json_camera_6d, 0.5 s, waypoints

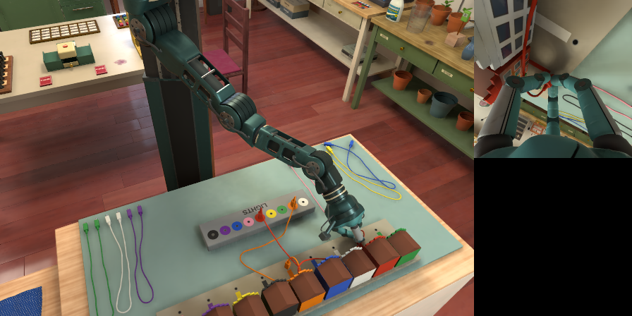R 326 213 948, 44 68 59, -27 -53 81, 3, tips 0 -14 152, 4 2 150, -10 6 151. Base. Camera 1708, 0 -72 -70
{"arm": {"position": [0.326, 0.213, 0.948], "rotation": [-0.859, 0.509, 0.050, -0.265, -0.527, 0.807], "gripper": 0.003, "thumb": [0.000, -0.014, 0.152], "index": [0.004, 0.002, 0.150], "middle": [-0.010, 0.006, 0.151]}, "base": [0.000, 0.000, 0.000]}

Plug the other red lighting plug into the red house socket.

{"arm": {"position": [0.325, 0.219, 0.958], "rotation": [-0.863, 0.505, 0.028, -0.267, -0.502, 0.823], "gripper": 0.007, "thumb": [0.000, 0.004, 0.142], "index": [-0.015, -0.008, 0.135], "middle": [0.012, -0.007, 0.135]}, "base": [0.000, 0.000, 0.000]}
